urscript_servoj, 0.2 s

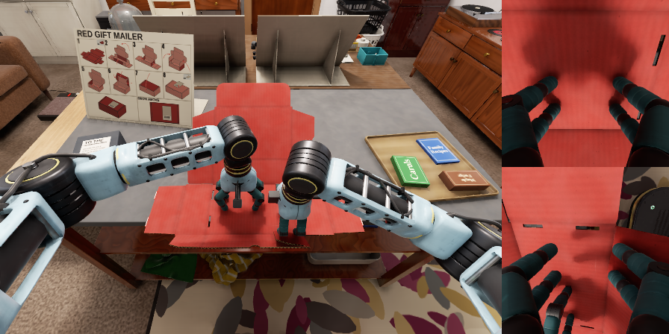R joints 48 32 -60 121 51 -106 -110, 406 -87 821, 18 1 -98, -98 -1 -18, 61, tips 19 -39 132, 19 38 131, -19 37 131, -19 -39 131. L joints 73 20 -84 90 74 -90 -21, 461 29 797, 0 0 -100, 0 100 0, 61, tips 19 39 131, 19 -39 131, -19 -39 131, -19 38 131. Torso joints 608. Base. Head 0 49. Camera 129 0 1311, 66 0 -75, 0 -100 0
servoj([0.8403, 0.5604, -1.0529, 2.1054, 0.8863, -1.8582, -1.9159]) # right
rq_move(115) # right
set_thumb([0.019, -0.039, 0.132]) # right
set_index([0.019, 0.038, 0.131]) # right
set_middle([-0.019, 0.037, 0.131]) # right
set_ring([-0.019, -0.039, 0.131]) # right
servoj([1.2707, 0.3465, -1.4632, 1.5674, 1.2846, -1.5728, -0.3615]) # left
rq_move(115) # left
set_thumb([0.019, 0.039, 0.131]) # left
set_index([0.019, -0.039, 0.131]) # left
set_middle([-0.019, -0.039, 0.131]) # left
set_ring([-0.019, 0.038, 0.131]) # left
set_torso([0.608])
set_base([0.000, 0.000, 0.0000])
set_head([0.0010, 0.8485])

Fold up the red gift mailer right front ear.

servoj([0.9845, 0.5673, -1.0632, 2.1202, 1.0421, -1.9009, -1.8543]) # right
rq_move(114) # right
set_index([0.019, 0.039, 0.131]) # right
set_middle([-0.019, 0.039, 0.131]) # right
servoj([1.2499, 0.3488, -1.4782, 1.5646, 1.2692, -1.5475, -0.3642]) # left
rq_move(105) # left
set_thumb([0.019, 0.038, 0.131]) # left
set_index([0.019, -0.044, 0.132]) # left
set_middle([-0.019, -0.039, 0.130]) # left
set_ring([-0.019, 0.040, 0.131]) # left
set_base([0.000, 0.000, 0.0001])
